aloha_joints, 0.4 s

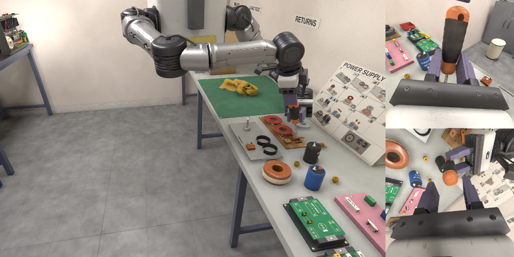R joints 84 1 -83 72 -85 73 -151, 536 160 1111, -8 42 -91, -63 69 37, 46. L joints 11 44 -25 106 -56 24 -91, 522 211 1016, 61 -79 -1, -78 -60 -21, 29. Torso joints 502. Base. Camera 1089 -418 1429, -79 32 -52, 38 92 0
[0.191, 0.777, -0.439, 1.848, -0.974, 0.416, -1.581, 0.31, 1.463, 0.015, -1.442, 1.262, -1.492, 1.279, -2.629, 0.49, 0.502, 0.000, 0.000, 0.000]

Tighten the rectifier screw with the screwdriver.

[0.191, 0.777, -0.439, 1.848, -0.974, 0.416, -1.580, 0.15, 1.432, -0.014, -1.462, 1.231, -1.515, 1.250, -2.635, 0.49, 0.502, 0.000, 0.000, 0.000]
